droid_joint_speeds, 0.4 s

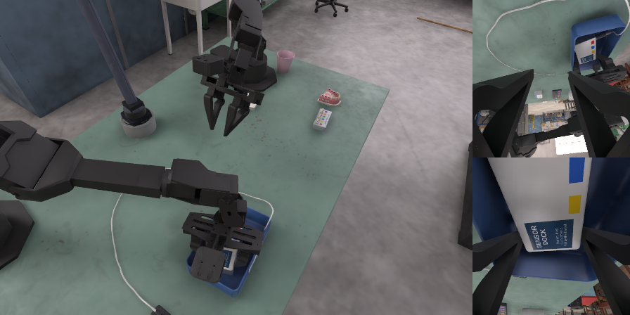R joints 41 49 50 -10 86 105, 497 -138 31, 6 -19 -98, 89 45 -3, 62. L joints 53 10 91 20 46 -48, 332 30 188, 13 -58 -81, 99 3 14, 40. Camera 665 -290 608, -44 50 -75, 74 67 2

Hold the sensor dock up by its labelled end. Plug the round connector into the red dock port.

[0.00, 0.00, 0.01, 0.00, -0.01, 0.01, 0.00, 0.00, 0.00, 0.00, 0.00, 0.00, 0.00, 0.39]
